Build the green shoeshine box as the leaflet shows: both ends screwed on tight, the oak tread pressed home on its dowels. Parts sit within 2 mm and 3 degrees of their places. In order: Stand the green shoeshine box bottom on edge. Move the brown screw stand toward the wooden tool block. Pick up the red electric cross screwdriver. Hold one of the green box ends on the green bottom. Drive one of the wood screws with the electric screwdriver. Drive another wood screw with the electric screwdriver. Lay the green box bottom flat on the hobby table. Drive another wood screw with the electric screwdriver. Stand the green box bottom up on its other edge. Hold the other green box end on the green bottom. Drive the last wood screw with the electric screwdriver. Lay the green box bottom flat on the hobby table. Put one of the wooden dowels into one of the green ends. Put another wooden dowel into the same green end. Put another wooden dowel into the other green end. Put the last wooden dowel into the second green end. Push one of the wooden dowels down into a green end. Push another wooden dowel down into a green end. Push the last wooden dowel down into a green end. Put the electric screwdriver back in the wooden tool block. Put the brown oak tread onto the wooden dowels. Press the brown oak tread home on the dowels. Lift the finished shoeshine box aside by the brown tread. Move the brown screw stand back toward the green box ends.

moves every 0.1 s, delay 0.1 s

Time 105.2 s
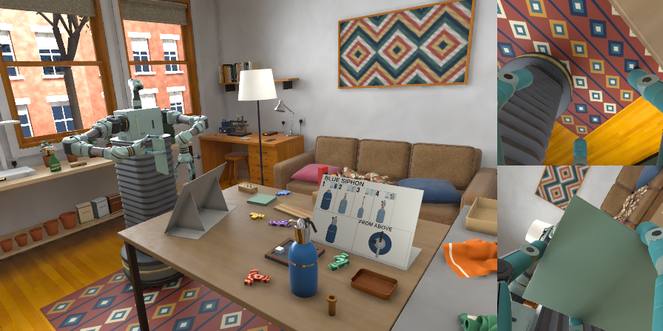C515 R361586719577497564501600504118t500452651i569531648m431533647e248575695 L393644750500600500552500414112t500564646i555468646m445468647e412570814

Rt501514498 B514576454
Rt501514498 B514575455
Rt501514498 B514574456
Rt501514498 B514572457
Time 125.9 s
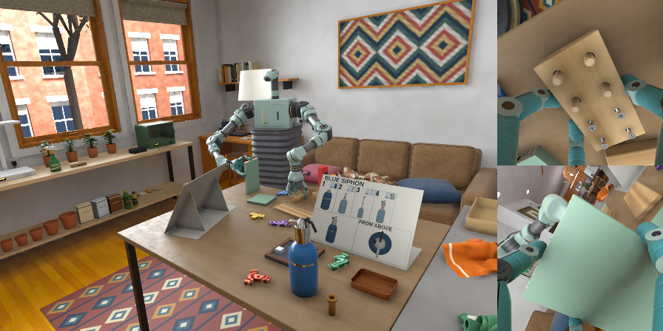C515 R494635743580497439502600498118t500452650i569532648m430533647e427613839 L560670698501600500580499440054t500554646i520484643m482484643e609589737

Rt500499500i500500501m500500501 Lt500501500i501500500m499500500
Rt500499500i502501500m499502500 Lt500502500i502500500m498500500
Rt500498500i503502499m499503500 Lt500503500i503499500m497499500
Rt500497501i502502499m499502500 Lt500503500i504499500m496499500
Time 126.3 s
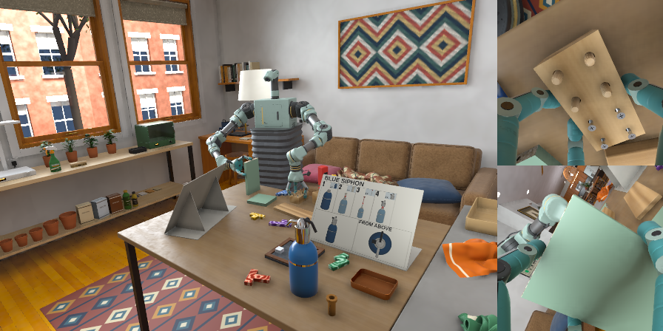C515 R494635743580497439502600498124t500449650i572533647m427534646e427613839 L560670698501600500580499440057t500556646i521482643m481482644e609589737

Rt500483501i507508495m494507496 Lt500509500i517493502m482493502
Rt500470495i513514489m487513489 Lt500511500i527488502m470488502
Rt500470492i509512491m490513490 Lt500506500i523490502m475490502
Rt500479492i503506496m496507496 Lt500499500
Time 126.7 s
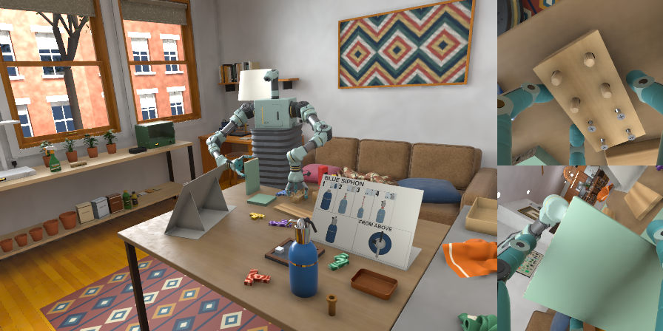C515 R494635743580497439502600498142t500426649i581543641m419543641e427613839 L560671698501600500580499440092t500566646i540474646m460474646e609589737

Rt500489495i498501501m503501501 Lt500495500i506498500m494499500
Ri496499503m505498504 Lt500494500
Rt500498499 Lt500494500
hold
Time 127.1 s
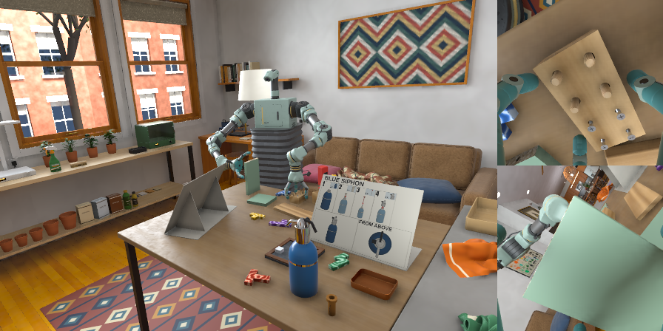C515 R494635743580497439502600498142t500410642i580546640m420546640e427613839 L560671698501600500580499440102t500561646i549471646m450471646e609589737

hold
R495502502 L499496499
R491502505 L499487499
R484499511 L499473498
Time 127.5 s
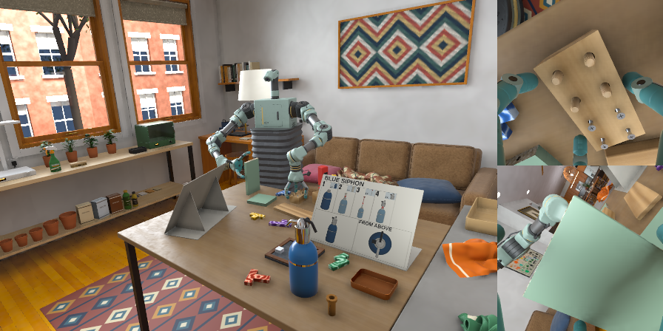C515 R494635744580497439502600498142t500410642i579545641m421545641e427613839 L560670698501600500580499440100t500558646i550471646m450471646e609589737

R479494515m501500500 L499461498t500499500i498502500m502501500
R479484515505500506500 L494453498501498500500t500491500i491506500m509505500
R482473513512499515500 L488450497501494500500t500489500i490506500m510506500
R487465509517499522500e456416502 L481452497501491500500t500490500i495503500m505503500
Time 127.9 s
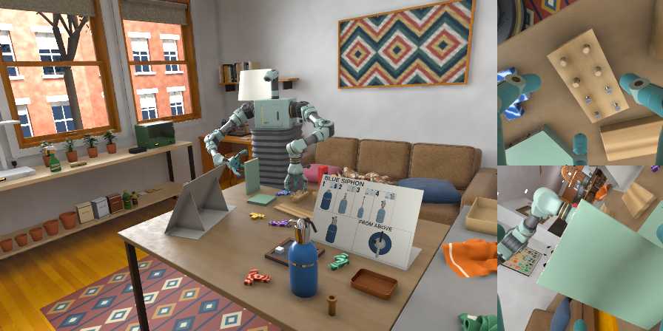C515 R488631749580505440496600503142t500410642i579545641m422545641e419605845 L558655698500600500581500442085t500551646i543475646m457475646e612581735

R490464506519500523500e462405494 L477459496500488500500t500499500
R493466503518501521500e474402486 L474466496500487500500t500499500i492505500m509505500
R494467502517501520500e485399481 L473470496500487500500t500498500i498501500m502501500
R495467501516500520500 L473471495500486500500t500493499i493504499m507504499
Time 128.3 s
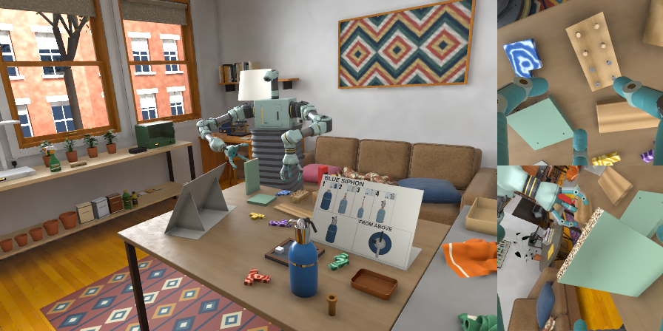C515 R485619751574536444471593522142t500410642i578545641m422545641e410575839 L551641697500600500589500453073t500547646i538478646m463479646e607574733

R495468501516500520500e507390476 L472471496500486500500t500498500i502499500m498499500
R494468501517500521500e518390477 L472471495500486500500
R494469501517500521500e527395480 L469467495501484500500
R495470501516500520500 L463460495501481500500
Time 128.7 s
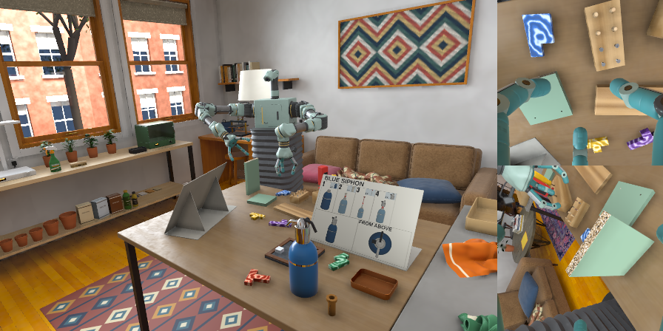C515 R484609752563561453451579537142t500410642i578545641m422545641e414542831 L542631696500600500595500468074t500545646i539478646m461478646e599569731

R495476500513501516500 L457454494500478500500
R496486499 L453450494500477500500
L452449494500477500500
L451449494500476500500
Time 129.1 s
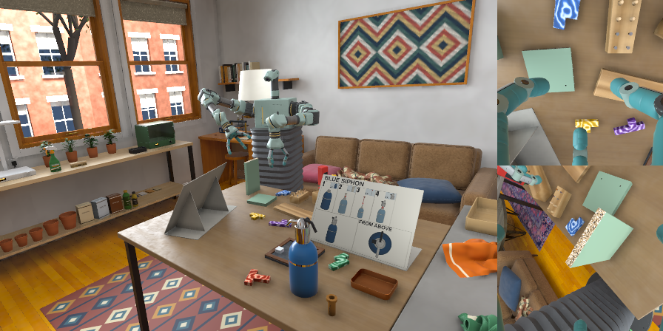C515 R483603753553574459441567545142t500410642i578545641m422545641e421525827 L528615694500600500600500494074t500545646i539477646m461478646e584560731

L455453494500478499500
L463461495500482499500
L474473495500488500500
L486486496500493500500
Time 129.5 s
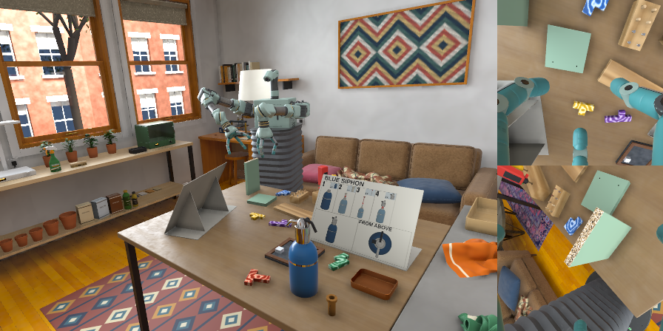C515 R482603753553574459441567545142t500410642i578545641m422545641e422525827 L515601693501600501599499516074t500545646i539477646m461478646e567551734

hold
hold
R500501498
hold
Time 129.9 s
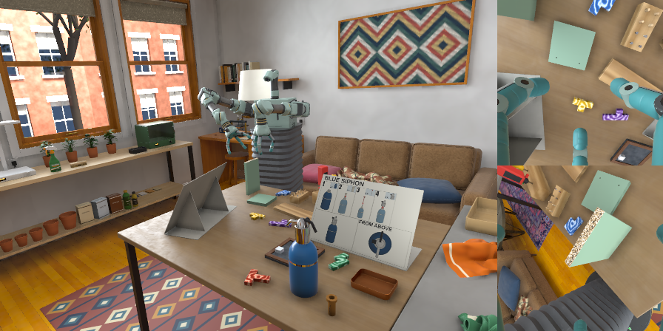C515 R482603753553575459441567545142t500410642i578545641m422545641e422525827 L514599693500600500598500518074t500545646i539477646m461478646e565550735

hold
hold
R499501498
L499502496
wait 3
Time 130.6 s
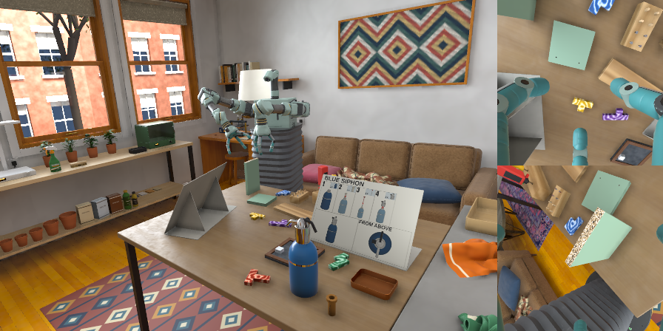C515 R482603753553574459441567545142t500410642i578545641m422545641e422525827 L514599692500600500598500518074t500545646i539477646m461478646e565550735

hold
R500502499500498501500
R501502501500494503500
R502503504499489506500
R502504508499482510500
R502505512498476514500e502495501
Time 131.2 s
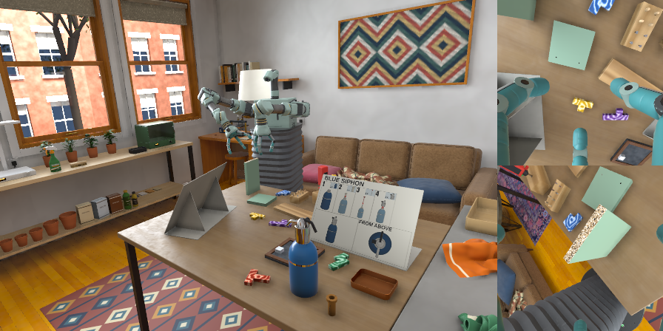C515 R483604754553577464433564538142t500410642i578545641m422545641e422525826 L514599692500600500598500518074t500545646i539477646m461478646e565550735

R500505514498470517500e501497500
R495505516498466520500e501498500
R489504515498463522500e501498499
R484503514498462524500e501499499
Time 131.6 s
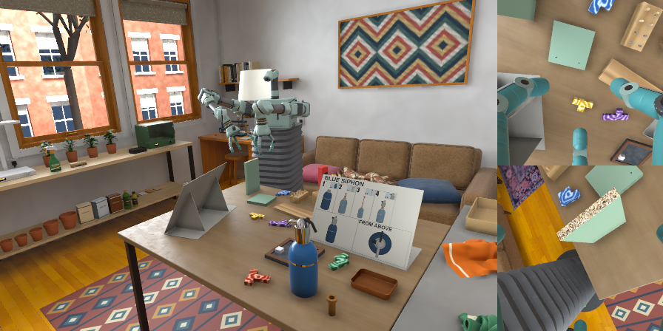C515 R482605760546587480412548507142t500410642i578545641m422545641e422526825 L514599692500600500598500518074t500545646i539477646m461478646e565550735

R479501512498462524500e501499499
R474499510499464524500e501500499
R471497507500466524500e501500499
R470494504501470522500e501500499
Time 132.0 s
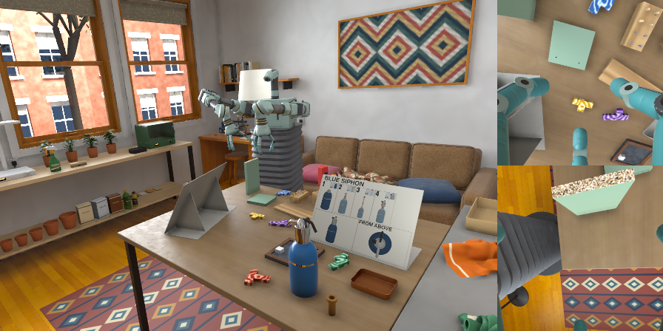C515 R474605765526596493408522468142t500410642i578545641m422545641e423527823 L514600692500600500598500518074t500545646i539477646m461478646e565550735

R472492502502474520500e501500499
R475491501503479517500e500501499
R479492500503484514500e500499500
R484493499502488511500e500498501
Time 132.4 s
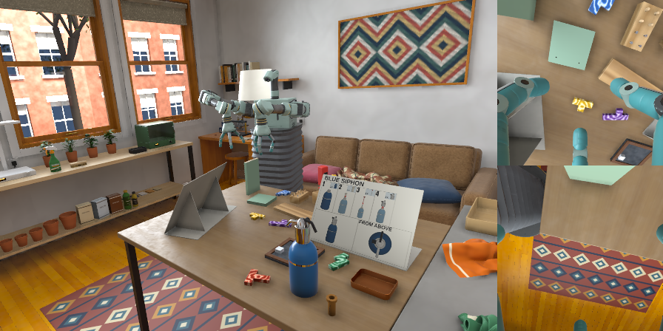C515 R464602766507600499417505444142t500410642i578545641m422545641e423529822 L514599692500600500598500518074t500545646i539477646m461478646e565550735

R489496499501493508500e500497502
R494498499501496504500
R497500499
hold
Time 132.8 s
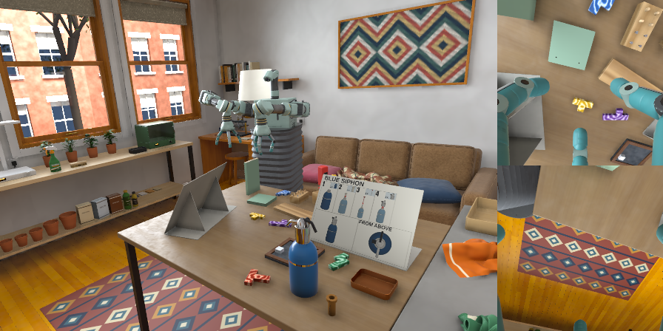C515 R462600766500600500421500439142t500410642i578545641m422545641e424529821 L514600692500600500598500518074t500545646i539477646m461478646e565550735

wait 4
R500501498
hold
hold
R500501498 B501502503
B503510514
B506522531
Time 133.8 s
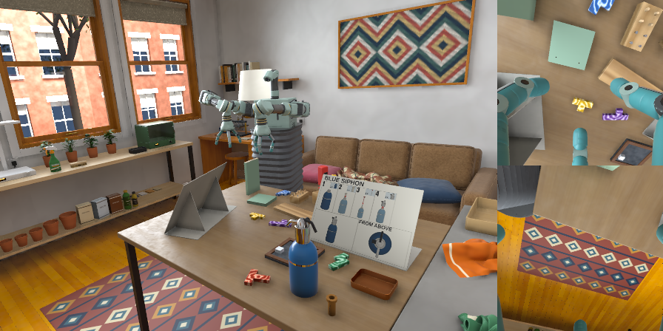C515 R462600765500600500421500438142t500410642i578545641m422545641e425529818 L515599692501600500598499519074t500545646i539477646m461478646e568550734

B509534548
B512544560
L504504491 B513548566
B513547565
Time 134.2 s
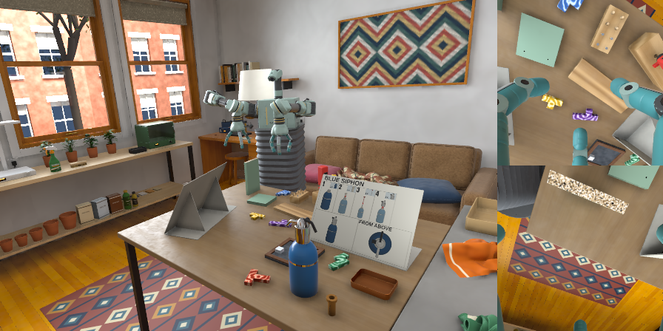C515 R488600743500600500431500427142t500410642i578545641m422545641e447529787 L551600679501600500594499533074t500545646i539477646m461478646e601551728

B511542558
B508533545
B505519528
hold
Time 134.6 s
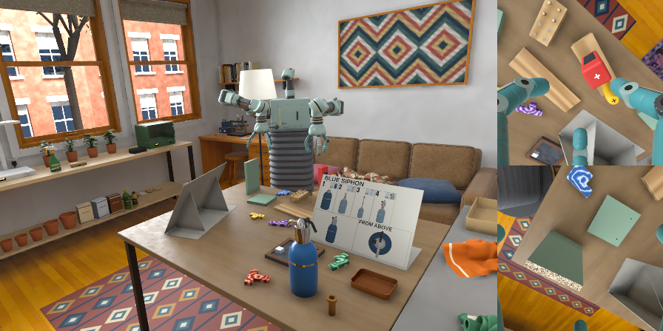C515 R520600725500600500443500418142t500410642i578545641m422545641e467529766 L592600670500600501588500547075t500545646i539477646m461478646e628550727

L493501498
hold
hold
hold
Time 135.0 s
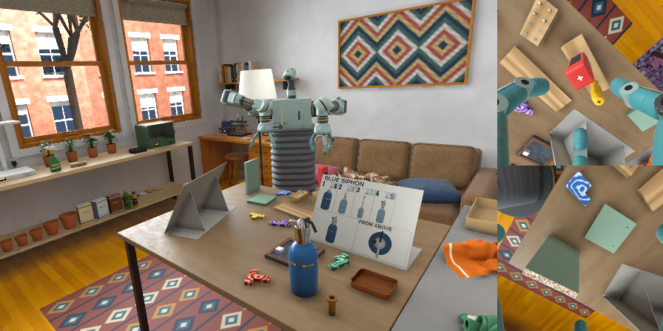C515 R519600725501600500444500417142t500410642i578545641m422545641e467529766 L592599671500600500588499547075t500545646i539477646m461478646e628550727

hold
hold
hold
hold
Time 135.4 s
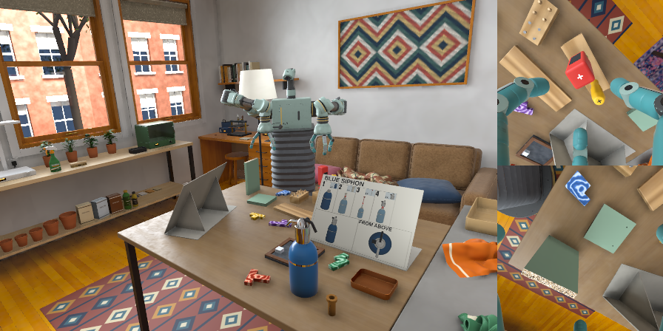C515 R521600724500600500444500417142t500410642i578545641m422545641e467529765 L593600670500600501588500548075t500545646i539477646m461478646e628550727

hold
hold
hold
hold
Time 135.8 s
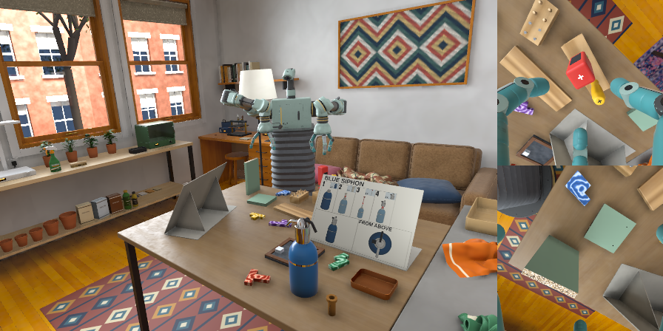C515 R520600725500600500444500417142t500410642i578545641m422545641e467529766 L592599671500600501588500548075t500545646i539477646m461478646e628550727

L500513498
L501525498
L502535499
L502536498
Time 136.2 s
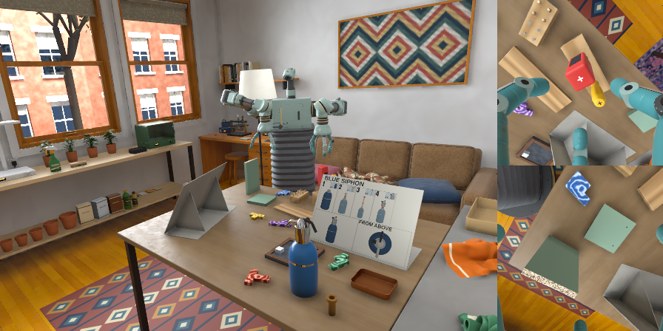C515 R520600725500600500444500417142t500410642i578545641m422545641e467529766 L593604671500600501588500548075t500545646i539477646m461478646e630554726

L501527498
hold
hold
hold
